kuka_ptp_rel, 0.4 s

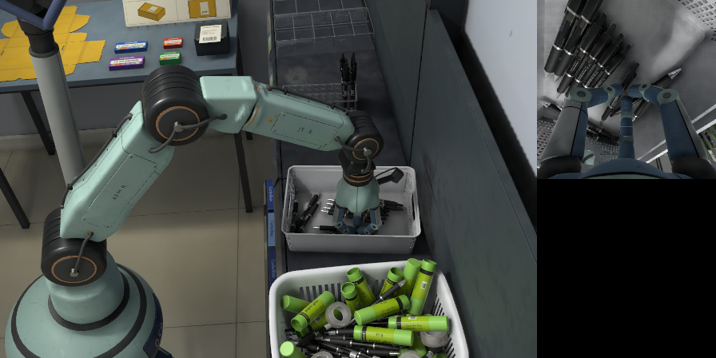R joints -12 29 86 -2 58 111, 530 114 23, 0 -1 -100, -13 -99 1, 9, tips 0 -15 144, 10 6 144, -10 6 143. Torso joints 293. Base. Camera 434 -744 1012, -7 72 -69, 100 1 -8

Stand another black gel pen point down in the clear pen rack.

PTP_REL {A1 -0.44, A2 -0.99, A3 2.98, A4 -0.11, A5 -1.94, A6 0.56}
GRIP(22.7)
